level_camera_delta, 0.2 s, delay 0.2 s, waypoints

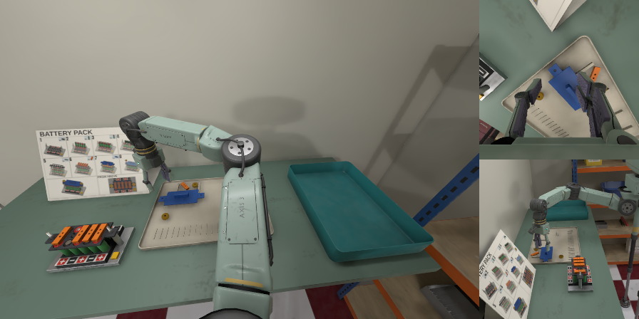R -323 455 481, 0 100 -1, 53 1 85, 63. Base. Camera 562, 0 58 81, 100 0 0

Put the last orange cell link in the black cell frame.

R560520565500523500500 B500500500
